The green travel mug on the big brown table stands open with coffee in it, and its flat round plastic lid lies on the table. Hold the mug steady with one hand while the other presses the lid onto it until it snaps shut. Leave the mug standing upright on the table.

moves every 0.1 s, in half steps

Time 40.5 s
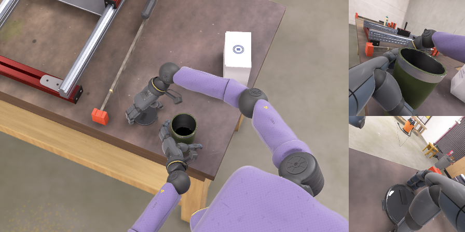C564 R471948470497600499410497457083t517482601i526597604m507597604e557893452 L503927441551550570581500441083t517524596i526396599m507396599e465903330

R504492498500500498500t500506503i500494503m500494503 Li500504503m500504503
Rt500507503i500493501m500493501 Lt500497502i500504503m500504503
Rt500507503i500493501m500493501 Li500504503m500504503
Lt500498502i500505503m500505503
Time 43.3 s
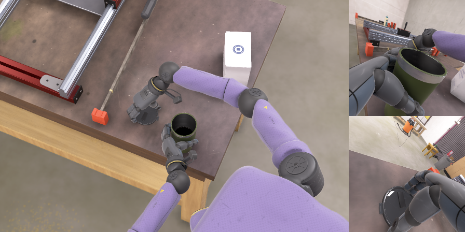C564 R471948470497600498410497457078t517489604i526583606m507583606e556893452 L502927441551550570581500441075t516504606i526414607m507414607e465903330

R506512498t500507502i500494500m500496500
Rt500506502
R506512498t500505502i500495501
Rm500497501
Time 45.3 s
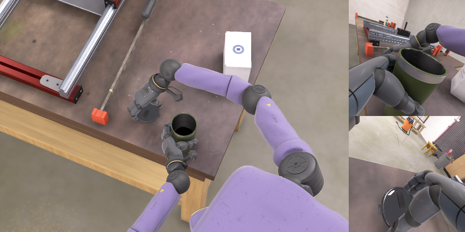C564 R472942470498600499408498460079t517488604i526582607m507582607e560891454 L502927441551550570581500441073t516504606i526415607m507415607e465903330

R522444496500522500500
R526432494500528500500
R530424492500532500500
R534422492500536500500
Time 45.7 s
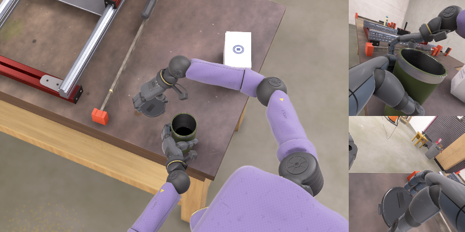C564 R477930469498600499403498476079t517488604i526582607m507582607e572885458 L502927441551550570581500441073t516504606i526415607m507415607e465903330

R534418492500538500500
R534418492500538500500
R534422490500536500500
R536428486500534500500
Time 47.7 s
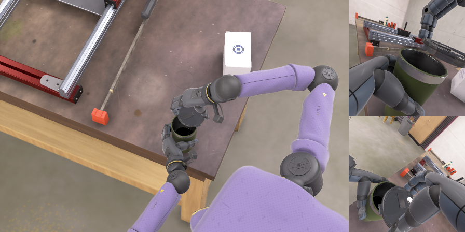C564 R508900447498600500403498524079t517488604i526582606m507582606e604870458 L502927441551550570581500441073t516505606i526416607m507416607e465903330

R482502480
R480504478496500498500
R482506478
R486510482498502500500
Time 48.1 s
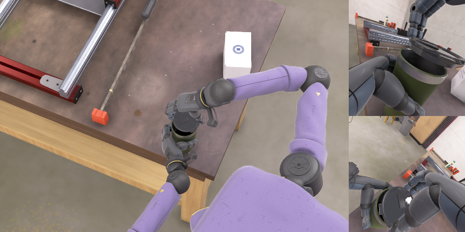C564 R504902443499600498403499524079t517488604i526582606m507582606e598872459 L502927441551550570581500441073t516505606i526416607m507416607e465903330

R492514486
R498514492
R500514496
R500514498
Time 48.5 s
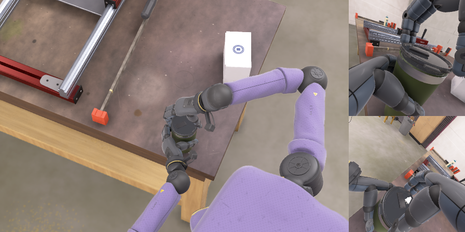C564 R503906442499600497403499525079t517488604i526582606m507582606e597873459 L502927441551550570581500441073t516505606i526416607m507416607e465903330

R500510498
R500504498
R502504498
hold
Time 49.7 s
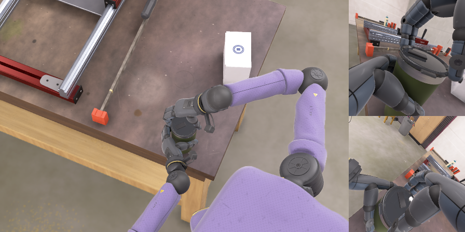C564 R503907442498600498403499525077t517488604i526581606m507581606e597874459 L502927441551550570581500441073t516505606i526416607m507416607e465903330

R502522498
R502526498t501536504m500488500
R504530498
R504532498
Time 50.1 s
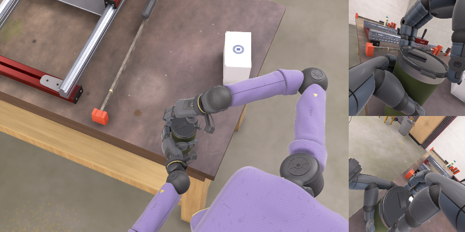C564 R502908441497600498403498525077t517487604i526580606m507580606e597874459 L502927441551550570581500441073t516505606i526416607m507416607e465903330

R504532498
hold
hold
R504530498t500518504i500489499m500494500 Lt501492502i500508501m500504501
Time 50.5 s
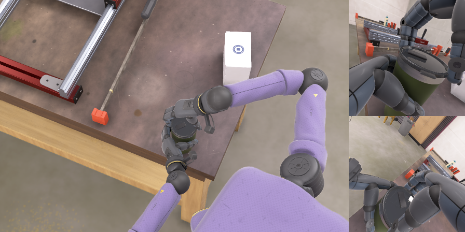C564 R502908441497600498403498525078t517487603i526580606m507580606e597874459 L502927441551550570581500441073t516505606i526416607m507416607e465903330

R504528498t500501500i500501500m500501500 Lt500499500i500499500m500499500
R504522498t500498499i500502500m500502500 Lt500502500i500498500m500498500
R504512498500500500500t500497498i500505500m500505500 Lt500503499i500496500m500496500
R502492496t500494496i500516498m500516498 L500496496t500507497i500490497m500490497
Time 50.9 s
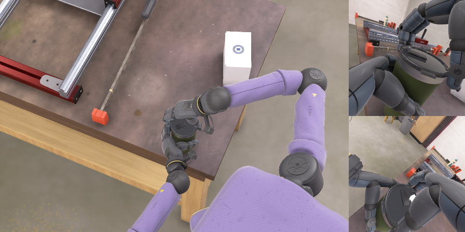C564 R503910442499600497403500525083t517484602i526582606m507582606e598875459 L502927441551550570581500441080t516508605i526413607m507413607e465903330

R500484494502500504500t501486489i500524492m500521493 Lt501518491i500477488m500481491
R500480494t499489491i500519492m500519492 Lt501522486i500479488m500480488
R502478496t499496496 L500496494t499515490
R504474498500500502500t499503502 L500496494
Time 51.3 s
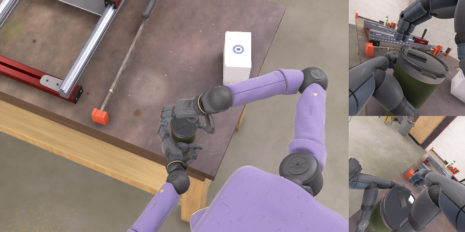C564 R503907441497600498403498525083t517471593i526605599m507605599e598874459 L502926440551550570581500441083t517528594i526391596m507391596e465903330

R508468500502500504500 L498496492i500498498
R520460502504500510500 L494494486
R532452508506500516500 L490490480
R546448514508500524500 L482486472t501500499
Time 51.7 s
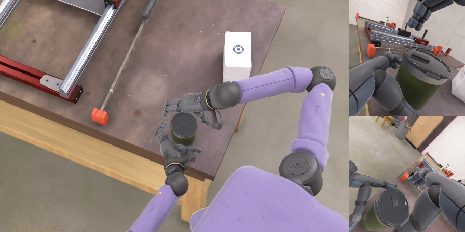C564 R506899443490599501404490525083t517475596i526606598m507606598e605870458 L501926438551550570581500441083t515529593i526390594m507390594e463903328

R556448516510500528500 L474484462
R554454514510500528500 L468480452e458488464
R546462512508500524500 L464478446t501500500e452484458
R532474508506500516500 L462480448e456486456
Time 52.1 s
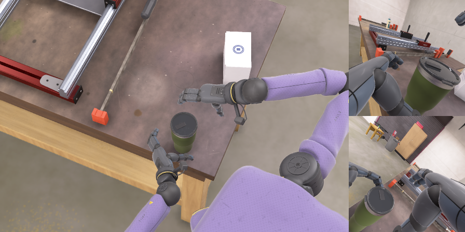C564 R517889447470595507408470523083t517475596i526606598m507606598e626860447 L494922429551550570581500441083t517529592i526390594m507390594e454901320

R518484504502500510500 L466480452e464490458
R508492502 L476484464e476490468
R504496500e500506500 L486490476
L494494488
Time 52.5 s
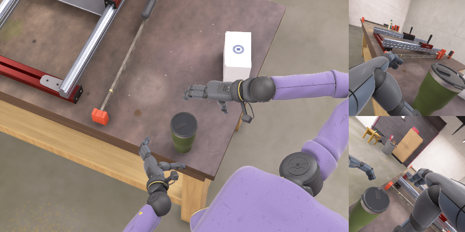C564 R519888448466594508409465523083t517475596i526606598m507606598e630859444 L489919421551550570581500441083t517529592i526390594m507390594e448899312

R500498496502500500500
hold
hold
hold
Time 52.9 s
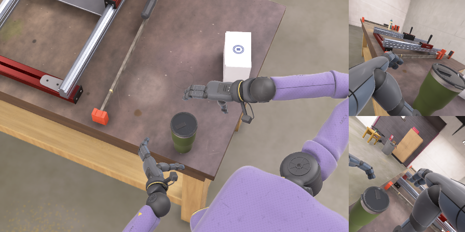C564 R519888448466594509409465523083t517475596i526606598m507606598e630859444 L488919421551550570581500441083t517529592i526390594m507390594e448899312

hold
hold
hold
hold
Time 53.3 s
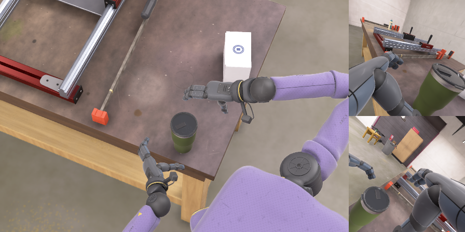C564 R519888448466594509409465523083t517475596i526606598m507606598e630859444 L488919421551550570581500441083t517529592i526390594m507390594e448899312

hold
hold
hold
hold
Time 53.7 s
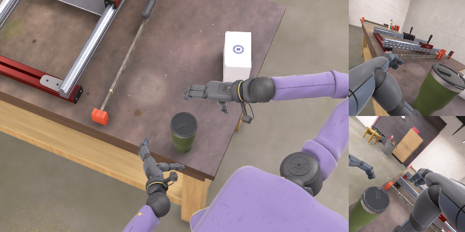C564 R519888448466594509409465523083t517475596i526606598m507606598e630859444 L488919421551550570581500441083t517529592i526390594m507390594e448899312

done
